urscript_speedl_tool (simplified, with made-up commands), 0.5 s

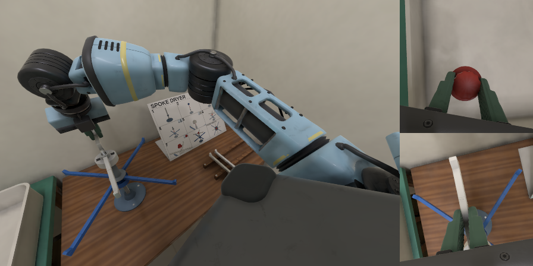R -329 263 330, -23 93 29, 78 0 62, 9. L -598 362 -127, -17 91 38, 92 1 39, 34. Base. Head -50 38. Camera 1297, 0 61 79, 100 0 0

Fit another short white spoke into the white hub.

right: speedl(in_tool([-0.016, -0.001, 0.029, 0.00, 0.00, 0.00]), a=5)
right: rq_move(255)
left: speedl(in_tool([0.000, 0.000, 0.000, 0.00, 0.00, 0.00]), a=5)
left: rq_move(204)
set_base([0.000, 0.000, 0.000])
set_head([0.00, 0.00])
